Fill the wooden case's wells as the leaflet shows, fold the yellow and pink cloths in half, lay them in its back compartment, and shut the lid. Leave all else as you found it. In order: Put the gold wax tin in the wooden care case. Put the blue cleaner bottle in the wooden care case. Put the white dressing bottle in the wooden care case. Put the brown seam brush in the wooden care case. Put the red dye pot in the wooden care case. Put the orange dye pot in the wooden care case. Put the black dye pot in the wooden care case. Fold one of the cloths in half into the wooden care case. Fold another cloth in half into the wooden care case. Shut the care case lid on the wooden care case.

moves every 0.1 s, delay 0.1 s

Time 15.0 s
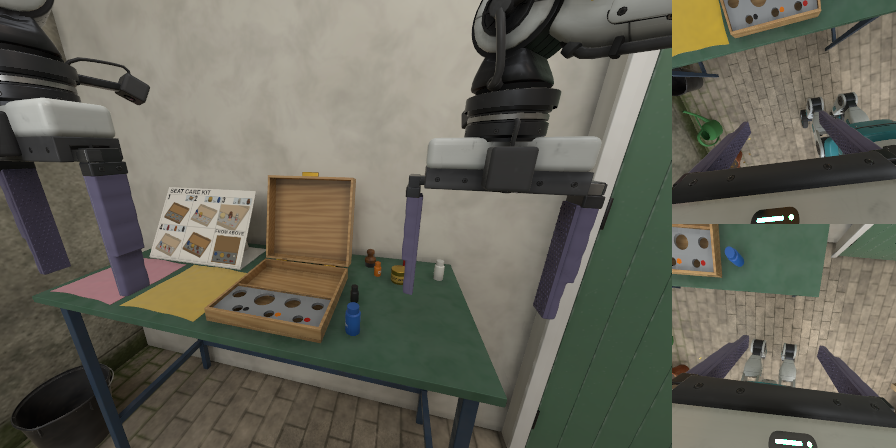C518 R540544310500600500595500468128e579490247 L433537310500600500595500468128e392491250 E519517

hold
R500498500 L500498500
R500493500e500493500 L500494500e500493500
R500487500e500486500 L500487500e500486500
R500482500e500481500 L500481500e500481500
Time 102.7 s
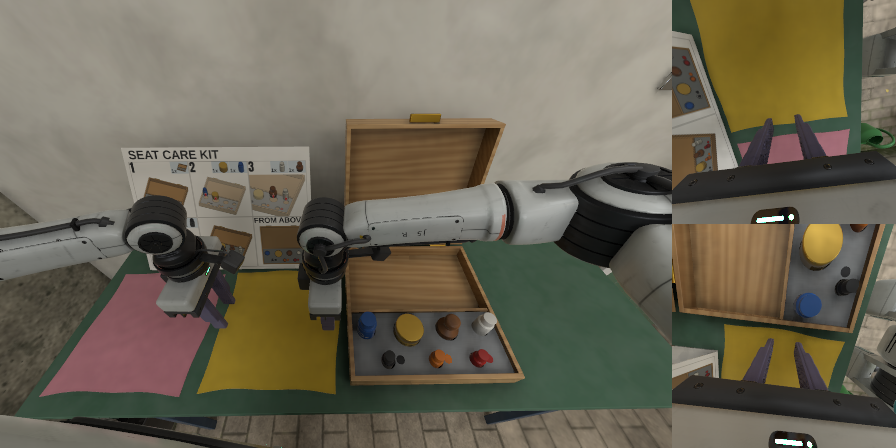C547 R497628302500600499499499400038e570543291 L443628303500600500499500400040e375552272 E508546

R500520500 L500519500
R500514500 L500514500
R500507500 L500507500
hold
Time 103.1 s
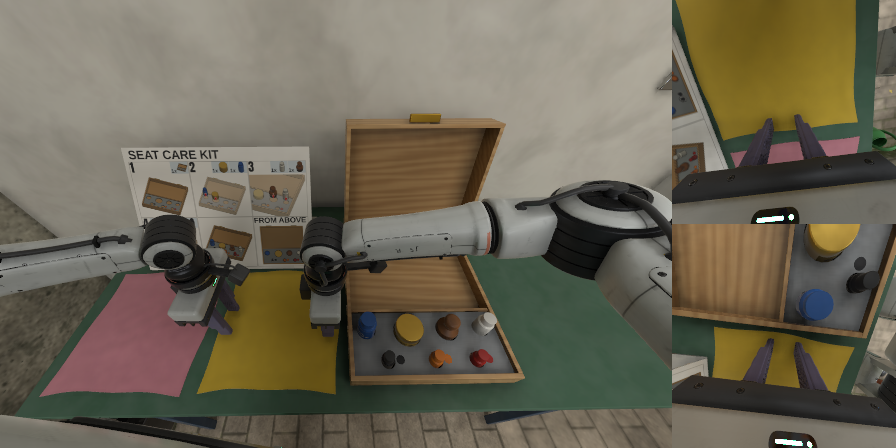C547 R497635302500600499499499400038e569548291 L443635303500600500498500400040e376555272 E508546

hold
R501502500500500500462 L499502500500500501460
L498502500
L498502500500500500500
hold
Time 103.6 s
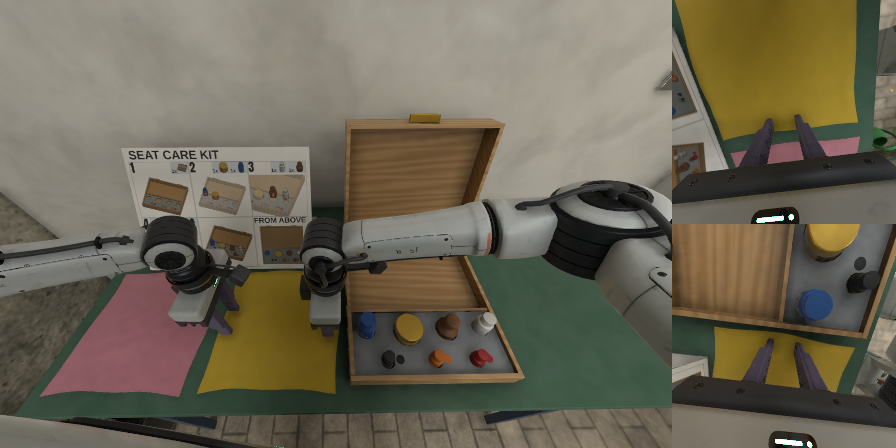C547 R497635302500600500499500400038e569548291 L443635304500600500498500400040e376555272 E508546

R501503500
hold
hold
R501485501 L500485500e499490502
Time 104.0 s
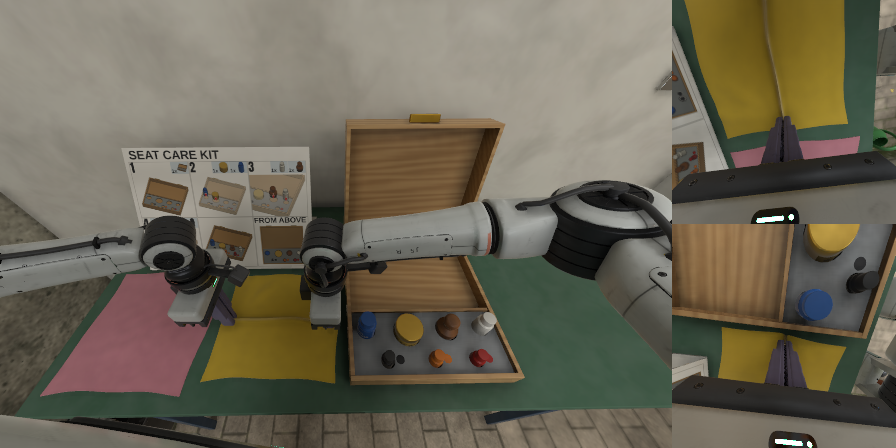C547 R497635302500600500499500400002e569548291 L443635304500600500498500400002e376555272 E508546

R500468501 L500467500e497485501
R500456500 L500455500
R500451500 L500451499
R500450500 L500450500
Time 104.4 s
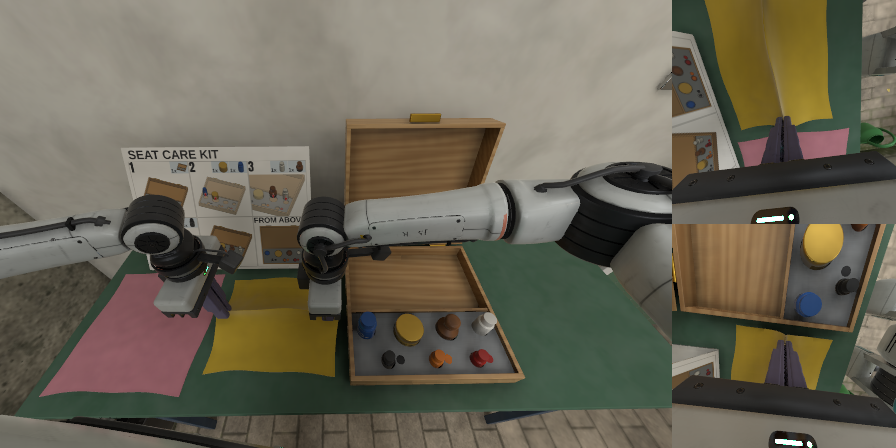C547 R497623302499600500499500400002e570541291 L443623303500600501498501400002e375550272 E508546

R501451500 L501451500
R502451501 L502451501
R505452503 L505452502
R516459508501500500500 L516458507501500500500
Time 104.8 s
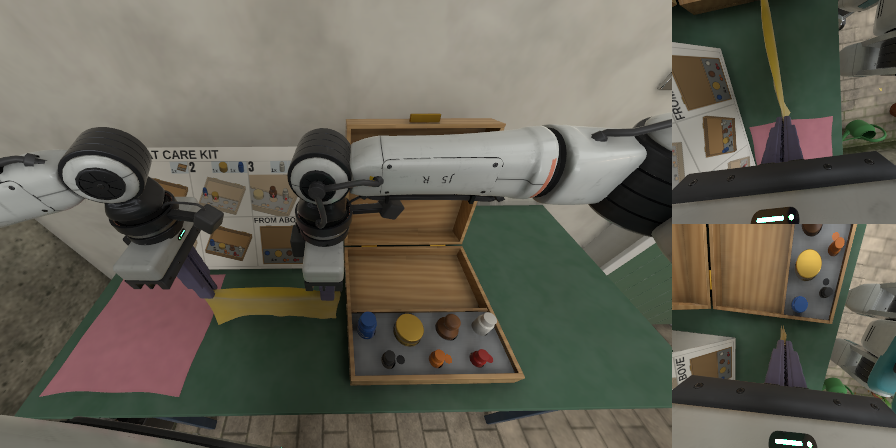C547 R497601303499600500499500400002e572530291 L443601303500600501498501400002e375544273 E508546

R527467514502500500500 L528467513502500500500
R537481518502500500500 L538480518503500501500e531487538
R542493521503499499500 L542492521504499500500e534485536
R544499522504499499500 L544498522504499500500e536490532
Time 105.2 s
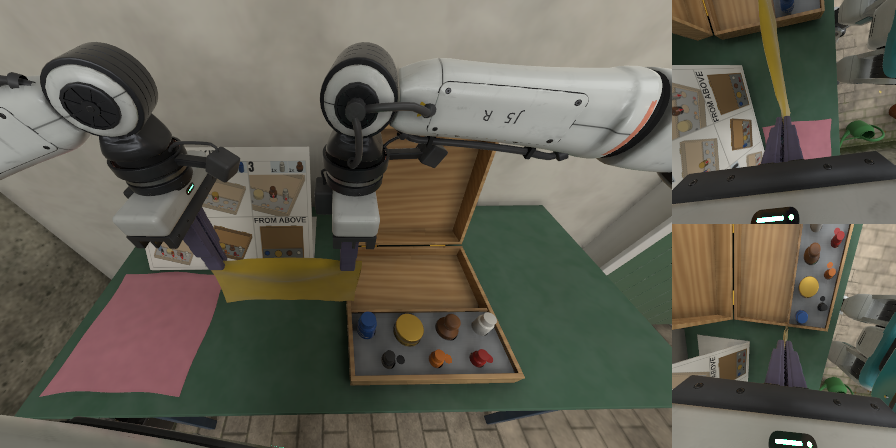C547 R508587308499600503499503400002e582523288 L454587308499600503498503400002e385540287 E508546

R544500522504500500500 L545500521504500499500e537489528
R545501522504500500500 L545501522505500499500e537488524
R545502522504500499500 L545501522505500499500e540493522
R544502523504500499500 L545501522505499499500e540495519
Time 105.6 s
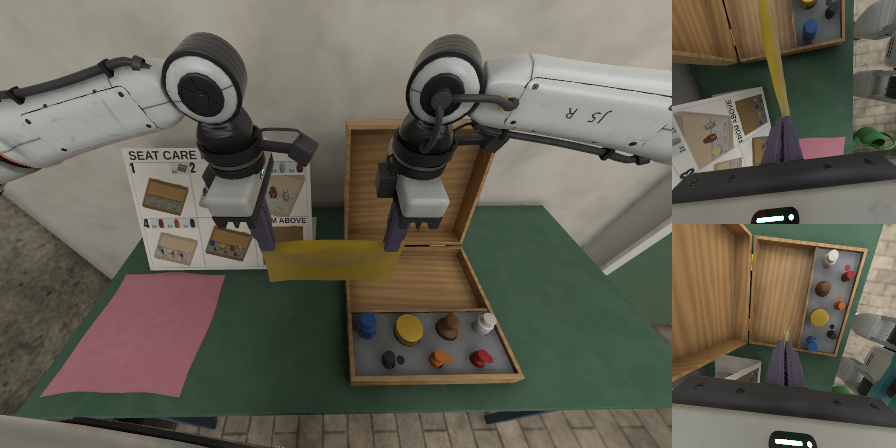C547 R528586318499600509500509400002e597524281 L474586318499600509499509400002e402535300 E508546

R544501523504500500500 L545502521505499499500e540496516
R544501522504499500500 L545501521504500499500
R544500522504499500500 L545500522504500499500
R545501523504500499500 L545502522505500499500
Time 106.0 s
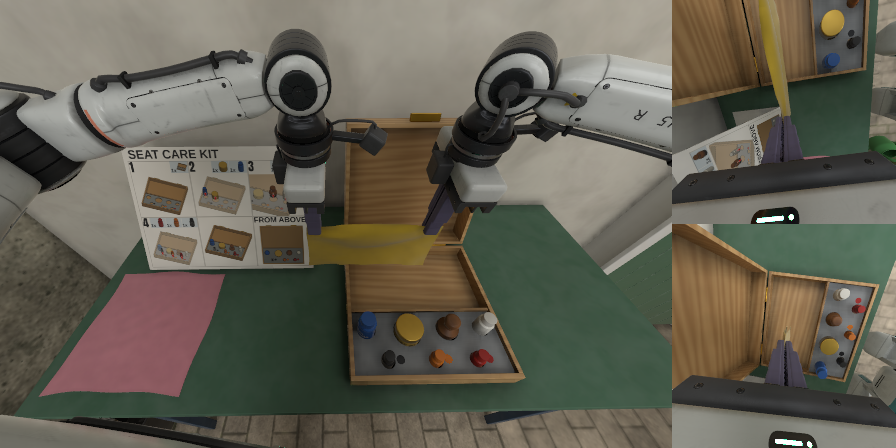C547 R548587328499599514501514401002e609526274 L494586327499599514500514401002e421532307 E508546

R544501522505500499500e517501484 L544502522505500499500
R541501521505500500500 L541501521505500499500
R535500518504500500500 L536501518504500499500
R520501510 L521501511503500499500
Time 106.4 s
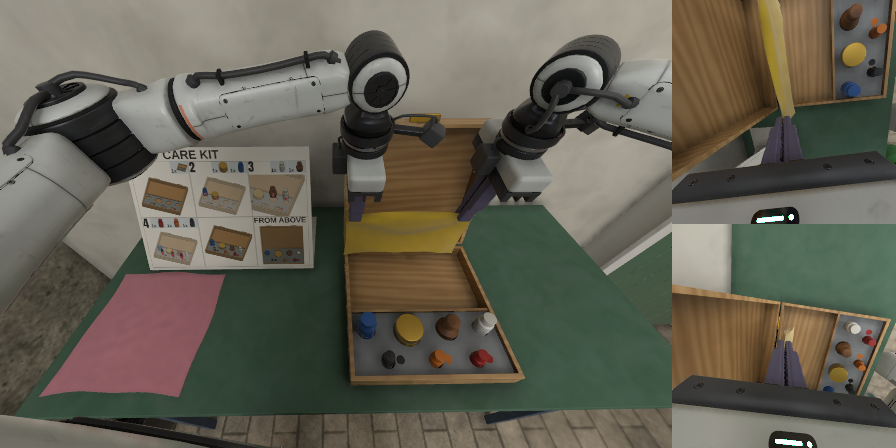C547 R567587337499598520501520402002e617528267 L513587336499598520500520402002e440531310 E508546

R506500503 L506500504
hold
hold
hold
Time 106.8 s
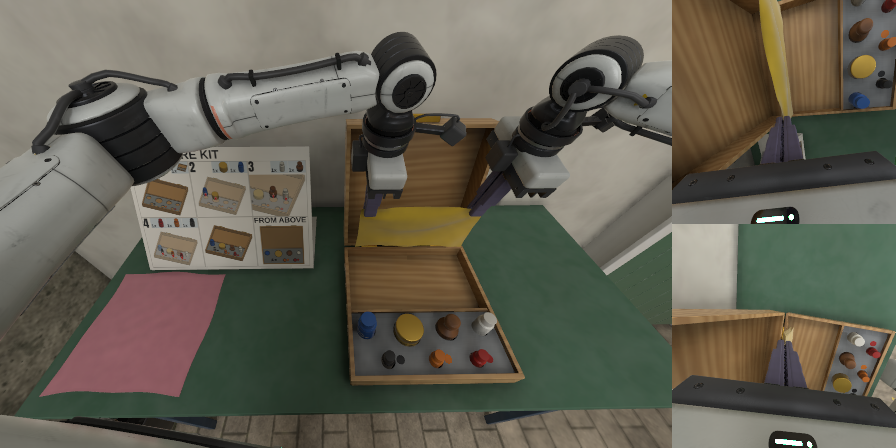C547 R573587340499598522501522402002e618529265 L519587339500597523501523403002e446531310 E508546

hold
L500501500
L501501500
hold
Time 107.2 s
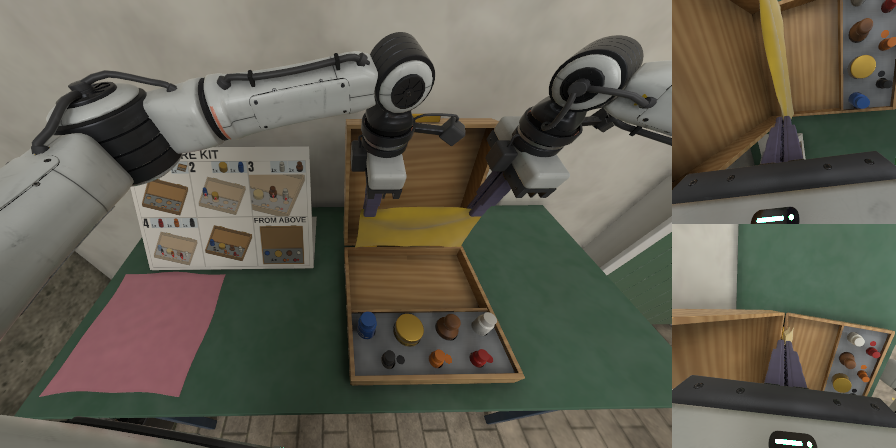C547 R573587340499598522501522402002e618529265 L519587339500597523501523403002e446532310 E508546

hold
hold
hold
hold
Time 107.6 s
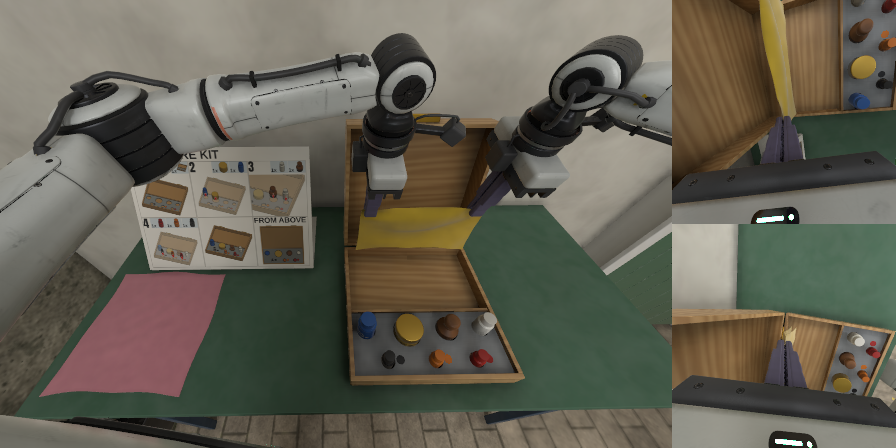C547 R573587340499598522501522402002e618529265 L519587339500597523501523403002e446532310 E508546

hold
R500513504501500500500 L500512504501500500500
R500525507502500500500 L500524507502500500500
R500530506502500500500 L500530506502500500500
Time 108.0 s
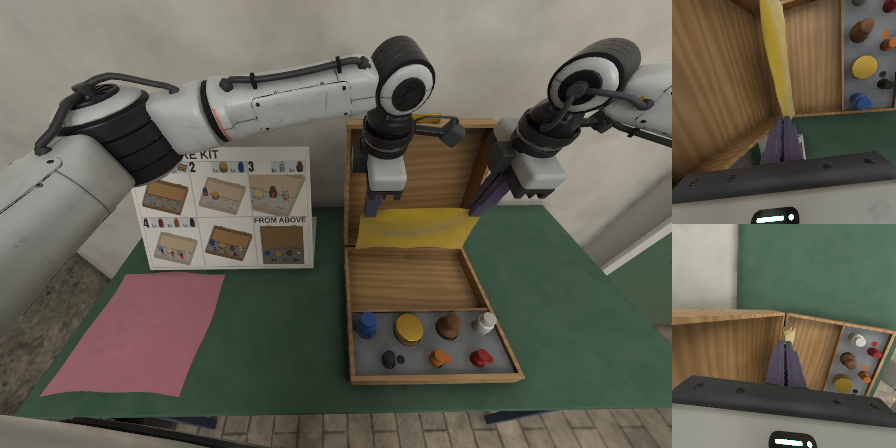C547 R573589341499597522501523403002e618530266 L519589340500597523500523403002e446533310 E508546

R500530502 L500530503
R500528496500500500500 L500528497500500500500
R500526491498500500500 L500526491498500500500e500511500
R500524486497500500500 L500524486497500500500e499508500
